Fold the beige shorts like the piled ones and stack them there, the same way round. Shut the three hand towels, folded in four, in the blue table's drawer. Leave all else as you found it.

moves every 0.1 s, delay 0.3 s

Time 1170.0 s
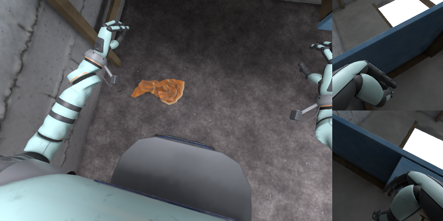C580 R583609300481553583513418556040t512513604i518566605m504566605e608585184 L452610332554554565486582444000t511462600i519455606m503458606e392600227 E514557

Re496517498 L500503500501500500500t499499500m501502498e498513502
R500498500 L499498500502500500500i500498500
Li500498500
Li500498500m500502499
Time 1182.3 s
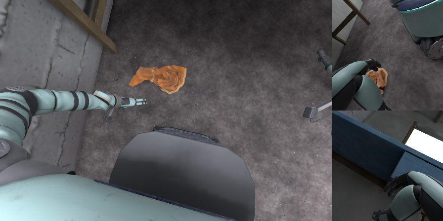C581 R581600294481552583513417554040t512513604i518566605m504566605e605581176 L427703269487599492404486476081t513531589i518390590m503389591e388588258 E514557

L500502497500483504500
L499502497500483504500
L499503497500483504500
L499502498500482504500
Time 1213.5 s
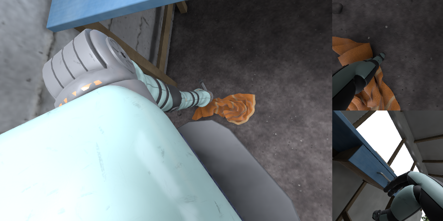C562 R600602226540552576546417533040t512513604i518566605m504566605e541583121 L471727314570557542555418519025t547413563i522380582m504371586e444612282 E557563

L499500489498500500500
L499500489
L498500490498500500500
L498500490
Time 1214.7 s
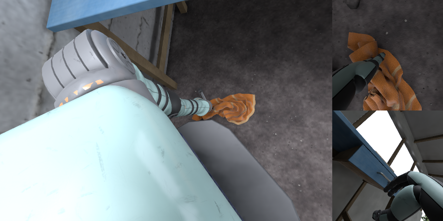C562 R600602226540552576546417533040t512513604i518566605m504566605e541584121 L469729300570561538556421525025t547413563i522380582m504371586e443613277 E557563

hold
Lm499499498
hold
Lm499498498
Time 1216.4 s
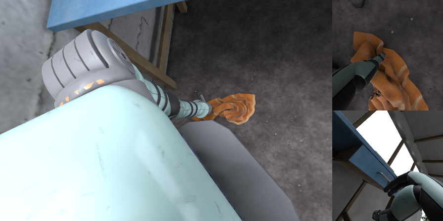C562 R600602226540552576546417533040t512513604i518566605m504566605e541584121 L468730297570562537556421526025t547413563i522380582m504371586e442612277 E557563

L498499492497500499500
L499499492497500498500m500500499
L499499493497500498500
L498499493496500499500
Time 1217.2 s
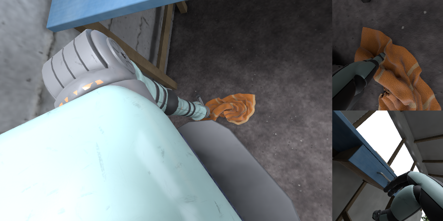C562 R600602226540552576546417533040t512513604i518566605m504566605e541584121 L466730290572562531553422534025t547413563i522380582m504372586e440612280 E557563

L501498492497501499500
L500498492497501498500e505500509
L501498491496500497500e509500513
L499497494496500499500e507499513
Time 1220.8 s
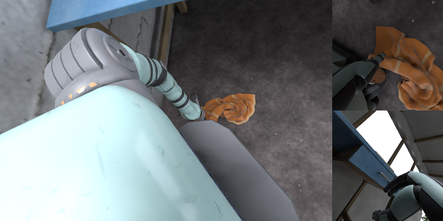C562 R600602226540552576546417533040t512513604i518566605m504566605e541583121 L465719281578561515553423536026t547413563i522380582m504369583e434605304 E557563

L504496499500499500500
L504495502501500500500
L502494505503501501500
L501493507505501502500m490505504
L500493510507502503500m497504504
L499493511507503503500m508499501
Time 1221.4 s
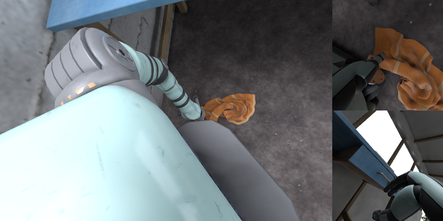C562 R600602226540552576546417533040t512513604i518566605m504566605e541583121 L465718282577562516555423533025t547413563i522380582m496370584e436605306 E557563

L498494510507503504500m512497499
L499494510507503504500m511497498
L499495508506502503500m507499499
L499496505504502501500
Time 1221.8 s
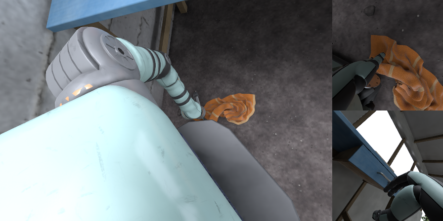C562 R600602226540552576546417533040t512513604i518566605m504566605e541583121 L464715287575564519560423522024t547413563i522380582m494373587e439603310 E557563

hold
L500498501
hold
hold
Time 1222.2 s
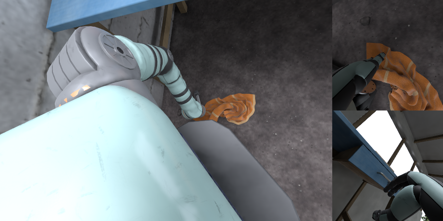C562 R600602226540552576546417533040t512513604i518566605m504566605e541583121 L464714290573565521563424514025t547413563i522380582m504371586e441602312 E557563

hold
Lt511507502i500501501m500501500
Lt524531515i498504504m500504503
Lt519561528i497508507m500508504
Lt491585533i496509507m500512504
Lt451591518m500512502
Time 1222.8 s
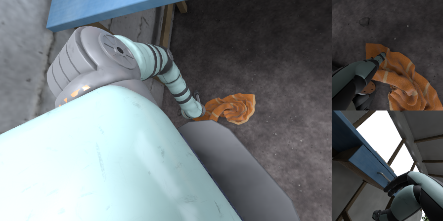C562 R600602226540552576546417533040t512513604i518566605m504566605e541583121 L464714290573564522563424514030t556419565i522381583m504373587e441602312 E557563

Lt446565504
Lt462539491m500505500
Lt483517490
Lt494507494
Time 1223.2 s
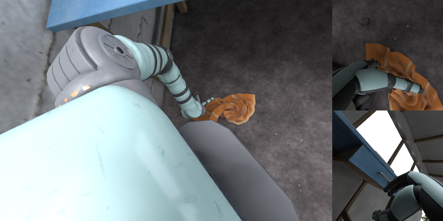C562 R600602226540552576546417533040t512513604i518566605m504566605e541583121 L464714290573565522563424514081t531515599i518390589m504387591e441602312 E557563

Lt498503497
Lt497500498
L500499500t499500499
L504499499500499499500
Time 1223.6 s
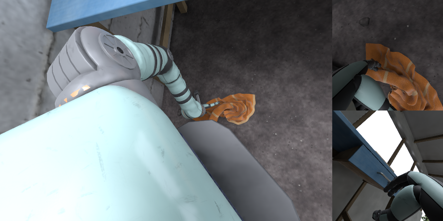C562 R600602226540552576546417533040t512513604i518566605m504566605e541583121 L464714290573564522563424514081t514531590i518390590m504389591e441602312 E557563

L513499498498498496500
L524498498496497493500
L534497499495496490500
L541495501494495488500e496503492
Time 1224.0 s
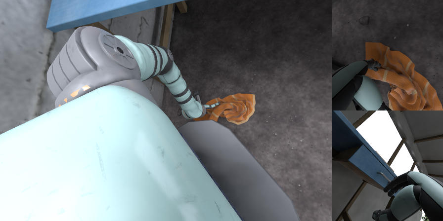C562 R600602226540552576546417533040t512513604i518566605m504566605e541583121 L466714289574564522562423515081t513531589i518390590m504389591e441603312 E557563

L546493503494496486500e492504489
L552488496494502482500e492506485
L553483481496511480500e491509480
L547480472499518481500e489509474
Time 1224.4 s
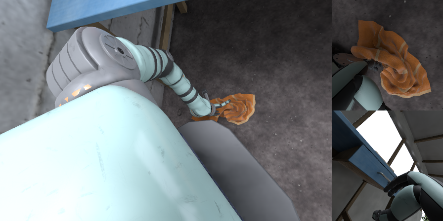C562 R600602226540552576546417533040t512513604i518566605m504566605e541584121 L482713289582553522548416526081t513531589i518390590m504389591e441604310 E557563

L537481474503521484500e488509471
L525485482507521488500e487507469
L511492490510520494500e486506469
L495500499513519501500e486504470
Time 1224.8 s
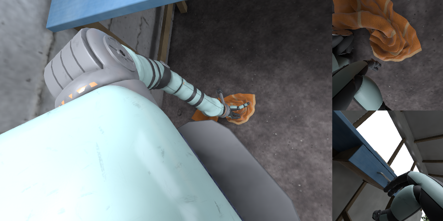C562 R600602226540552576546417533040t512513604i518566605m504566605e540583121 L506705279596528499527406521081t513531589i518390590m504389591e436608299 E557563

L480509507515517507500e486502471
L465517513516514513500e488501472
L453522517515512517500e489500473
L442523519514510521500
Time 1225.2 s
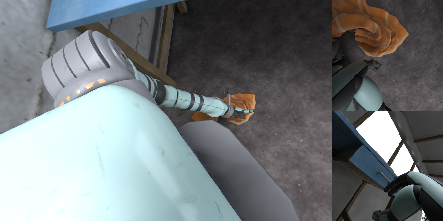C562 R600602226540552576546417533040t512513604i518566605m504566605e541583121 L505706277592531477531405496081t513531589i518390590m504389591e430609285 E557563

L435521517512507523500
L431517514510503524500
L433513509507500522500
L441508504505498519500e496497481
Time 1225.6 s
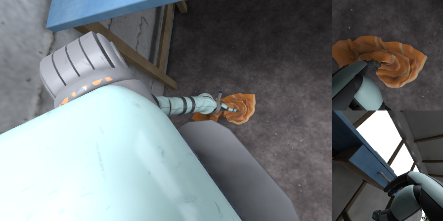C562 R600602226540552576546417533040t512513604i518566605m504566605e540583121 L480716286574561473554421471081t513531589i518390590m504389591e424608275 E557563

L456504502504498514500e499498484
L474502500502499509500
L489500499
hold
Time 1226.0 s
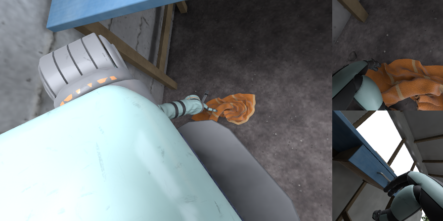C562 R600602226540552576546417533040t512513604i518566605m504566605e541584121 L453722289554581479574442466081t513531589i518390590m504389591e421607268 E557563

L501499500
hold
hold
hold
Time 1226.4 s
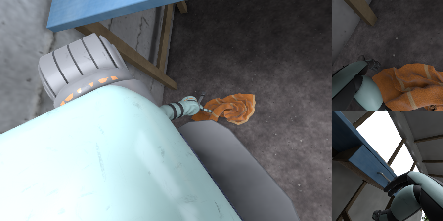C562 R600602226540552576546417533040t512513604i518566605m504566605e541584121 L450722289551583480576445465081t513531589i518390590m504389591e420607267 E557563

hold
L500500500
hold
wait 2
B508500500
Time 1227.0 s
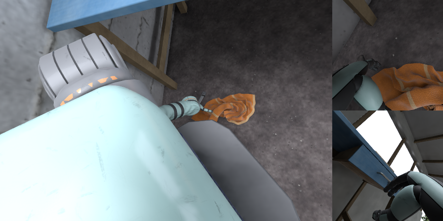C562 R600602226540552576546417533040t512513604i518566605m504566605e541584121 L451722289551583480576445465081t513531589i518390590m504389591e421607267 E557563

B522500500
B533500500
B536500500
B530500500
L499498499 B515500500
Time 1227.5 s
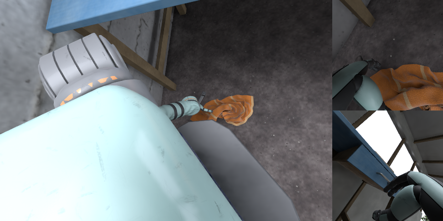C562 R601602227540552576545417532040t512513604i518566605m504566605e543584124 L452723290552583480576445465081t513531589i518390590m504389591e424608269 E557563

hold
hold
hold
hold
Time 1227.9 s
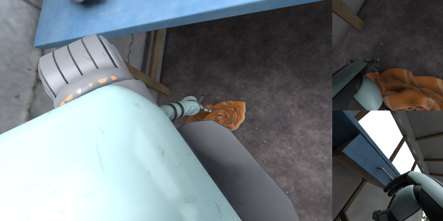C562 R599602226540552576546417533040t512513604i518566605m504566605e539583120 L449722288551584480576445466081t513531589i518390590m504389591e419607266 E557563

hold
hold
hold
hold
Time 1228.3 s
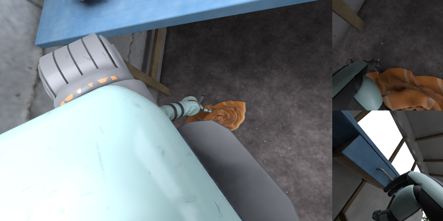C562 R600602226540552576546417533040t512513604i518566605m504566605e541584121 L450722289551583480576445465081t513531589i518390590m504389591e421607267 E557563

L500498501500497499500
L501497503501494498500
L502497504501491496500
L503496505501488495500
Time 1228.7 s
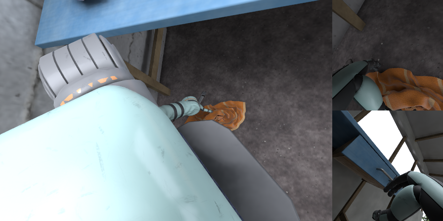C562 R600602226540552576546417533040t512513604i518566605m504566605e541584121 L451722289552583480576445466081t513531589i518390590m504389591e421607267 E557563

L503496505501487495500
L502496505501487495500
L502495505501487496500
L502495505501488496500
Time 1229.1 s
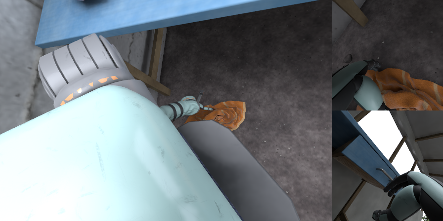C562 R600602226540552576546417533040t512513604i518566605m504566605e541584121 L452721291559580490577441477081t513531589i518390590m504389591e420607265 E557563

L503496505501488495500
L504496505501487495500
L503496505501487495500
L503496505502487495500
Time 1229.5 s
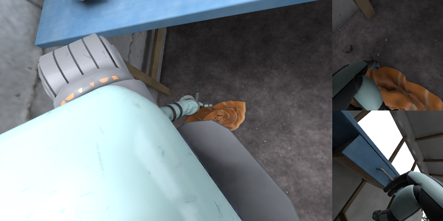C562 R600602226540552576546417533040t512513604i518566605m504566605e541584121 L453719294565576503576436491081t513531589i518390590m504389591e420606263 E557563

L503496505502487495500
L503496505501487495500
L503496505501487496500
L503496505501488496500
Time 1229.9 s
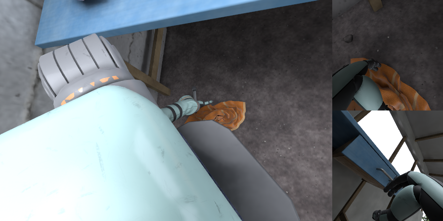C562 R600602226540552576546417533040t512513604i518566605m504566605e541584121 L455718297568571518571430505081t513531589i518390590m504389591e422606260 E557563

L502496504501491496500
L502497503501494497500
hold
L500499500500499500500
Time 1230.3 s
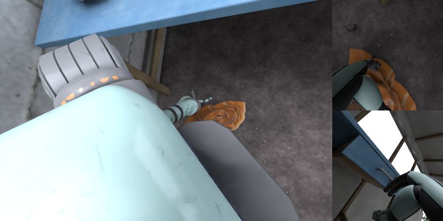C562 R600602226540552576546417533040t512513604i518566605m504566605e541584121 L456716300568566531564425517081t513531589i518390590m504389591e423606258 E557563

hold
hold
hold
Lt506492507i502498499m500499500
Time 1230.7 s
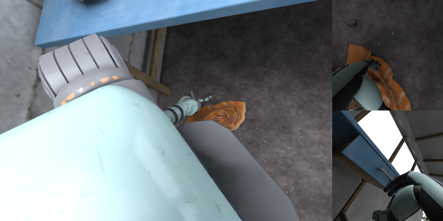C562 R600602226540552576546417533040t512513604i518566605m504566605e541584121 L457716300568565534563424519081t513531589i518390590m504389591e423606257 E557563

Lt534470511i505493495m500493499
Lt550438503i509490491m500485496
Lt542412483i509490490m501482492
Lt519422475m501489495
Lt499450479m501494496
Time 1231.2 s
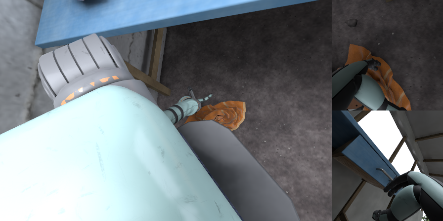C562 R600602226540552576546417533040t512513604i518566605m504566605e541584121 L457716300568565534563424519081t542508599i522384585m504382590e423606257 E557563

Lt490477490m500498498
Lt492489496
hold
L501503500
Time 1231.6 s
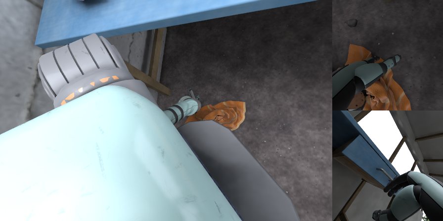C562 R600602226540552576546417533040t512513604i518566605m504566605e541584121 L457716300568565534563424519046t562432575i528378579m505368583e423606257 E557563

L501509500t499499499
L501514499500500499500
L502518498
L502518498499501499500
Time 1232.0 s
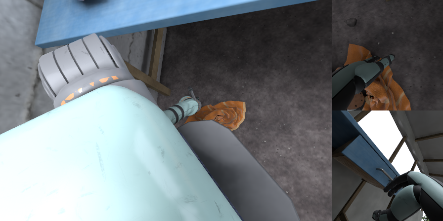C562 R600602226540552576546417533040t512513604i518566605m504566605e541584122 L457718300568565535563424519040t558426573i528378579m504371586e424607258 E557563

L503516496
L504514495498500499500
L502511497499500500500
L500506500
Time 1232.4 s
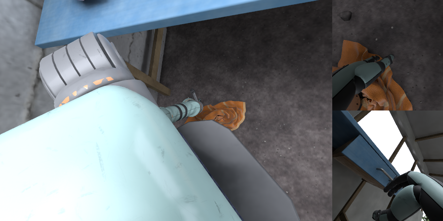C562 R600602226540552576546417533040t512513604i518566605m504566605e541584121 L458726299569564534561423519040t558427573i528378579m504371586e431611270 E557563

L501503500
L503501497499500499500
L504500495498500499500
L504499494
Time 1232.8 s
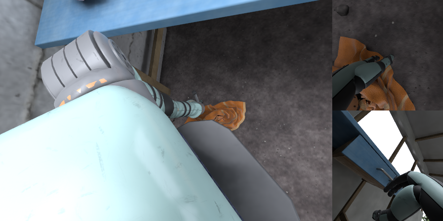C562 R600602226540552576546417533040t512513604i518566605m504566605e541584121 L459730298569564534561423519040t558427573i528378579m504371586e439612278 E557563

L504499492499501499500
L505499491499500499500
L505499491498500499500
L505499491
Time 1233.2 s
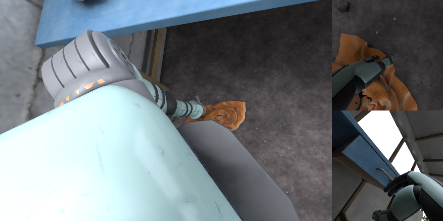C562 R600602226540552576546417533040t512513604i518566605m504566605e541584121 L461730295571563532560423521040t558427573i528378579m504371586e441612278 E557563

L505499491499500499500
L505499491
L505498492499500499500
L504498493498500499500
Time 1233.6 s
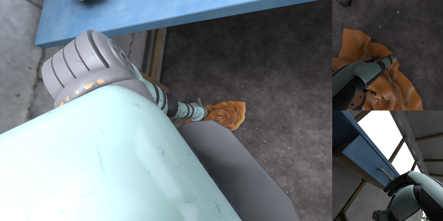C562 R600602226540552576546417533040t512513604i518566605m504566605e541584121 L463731291571563531559422522040t558427573i528378579m504371586e442612276 E557563

L503498493497500499500
L504498493497500498500
L503498494497500497500
L502498495496500497500
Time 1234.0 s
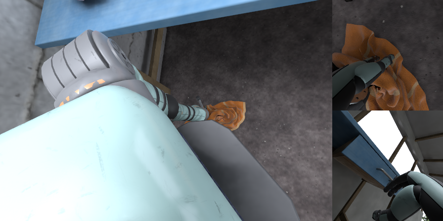C562 R600602226540552576546417533040t512513604i518566605m504566605e541584121 L465731288572563529558422525040t558427573i528378579m504371586e441612275 E557563

L501498494496500497500
L502498494497500497500
L502498495496501497500m500497496
L502498496m500497495
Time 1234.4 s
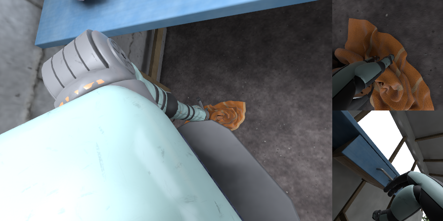C562 R600602226540552576546417533040t512513604i518566605m504566605e541584121 L466730285574561526555421529040t558427573i528378579m505371586e441612277 E557563

L501498497498500498500m500496495
Lm500497495
hold
L500498500499500500500m499498496
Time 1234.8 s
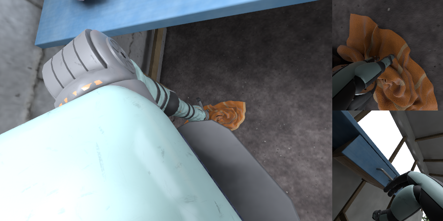C562 R600602226540552576546417533040t512513604i518566605m504566605e541584121 L467730283576560524552421532041t558427573i528378579m505369584e442612279 E557563

Lm499498496
hold
hold
Lm499498495
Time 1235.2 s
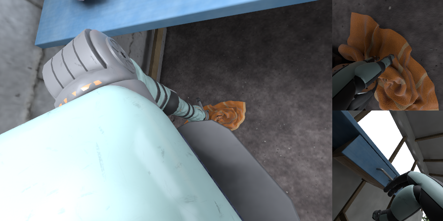C562 R600602226540552576546417533040t512513604i518566605m504566605e541584121 L467730283577560523552421533041t558427573i528378579m505369583e442612280 E557563

Lm499498495
L501498499500501499500m499498494
L501497498499501499500m499498494
L502497497498502498500m499498494e503500509
L501497497498503497500m499498496
L500496499498502498500m498499499e503499510
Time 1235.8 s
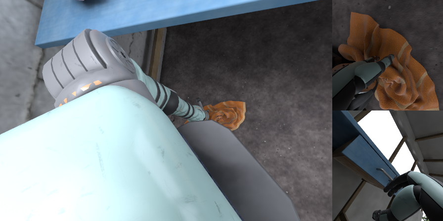C562 R600602226540552576546417533040t512513604i518566605m504566605e541584121 L467730282577560522552421532042t558427573i528378579m505367579e441612281 E557563

L500496499498502498500m498500501e501499511
L499496498m498501504e497498509
L500496499499500500500m497501504e494498508
L500495499m497502504e493497507
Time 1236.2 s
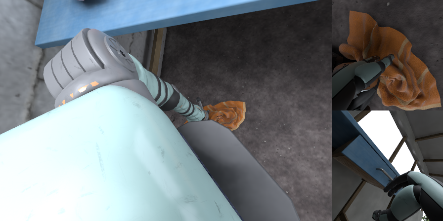C562 R600602226540552576546417533040t512513604i518566605m504566605e541584121 L467729281580557517550420533042t558427573i528378579m506366576e443612285 E557563

L501494499m497503505
L501494499m496504506
L500494499
L501494499499499499500m494504505
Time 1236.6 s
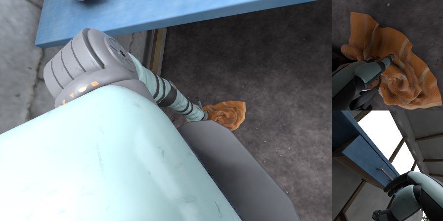C562 R600602226540552576546417533040t512513604i518566605m504566605e541584121 L467728281580557517551420532042t558427573i528378579m507366579e439611288 E557563

L501494499m494503504
L501494498m494503504
L500494498498499500500m493502503
L500493499m492502503
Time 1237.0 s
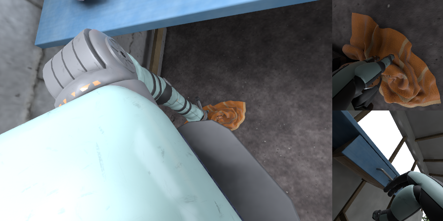C562 R600602226540552576546417533040t512513604i518566605m504566605e541584121 L467726281580557517550420532041t558427573i528378579m507368582e436610290 E557563

L501493499
L500493498m491502502
L500493498
L500494498m490501500
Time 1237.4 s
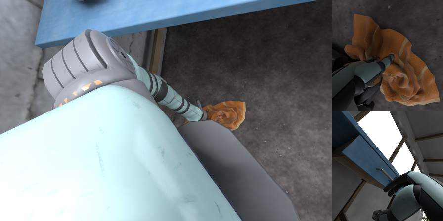C562 R600602226540552576546417533040t512513604i518566605m504566605e541584121 L467724281580557516550420533041t558427573i528378579m507369583e433609291 E557563

L501495498m490500499
Lm489499497
Lm489499496
L501498498m488499496
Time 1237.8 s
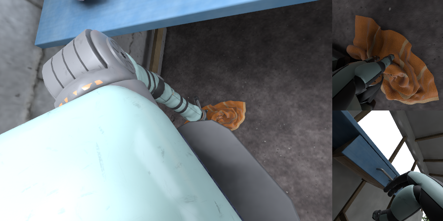C562 R600602226540552576546417533040t512513604i518566605m504566605e541584121 L467722281580557516550420532040t558427573i528378579m507371586e431608294 E557563

Lm488499495
Lm488498495
L500497498m488498494
L500496498m487498494
L500496497497499500500m487497495
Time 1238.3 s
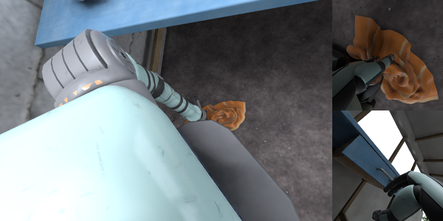C562 R600602226540552576546417533040t512513604i518566605m504566605e541584121 L467722281581557516550420532040t558427573i528378579m507370583e431608294 E557563

L500495497
L499494497m487498497
L499494496
L500494497m487499498
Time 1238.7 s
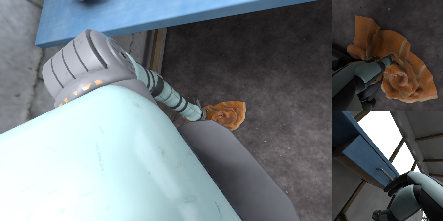C562 R600602226540552576546417533040t512513604i518566605m504566605e541584121 L467721282581557516550420532041t558427573i528378579m506368580e430607296 E557563

L500494497m487499499
L500494497m487500500
L500494497
L500494497m488502501
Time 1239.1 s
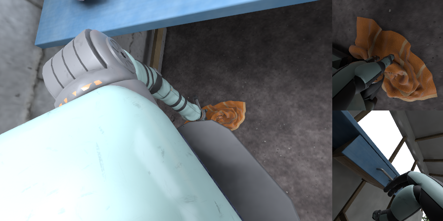C562 R600602226540552576546417533040t512513604i518566605m504566605e541584121 L466719281581557516550420532042t558427573i528378579m505366579e429606299 E557563

L501494497
L501494497m489502502
L501494498
L501494498m490503503
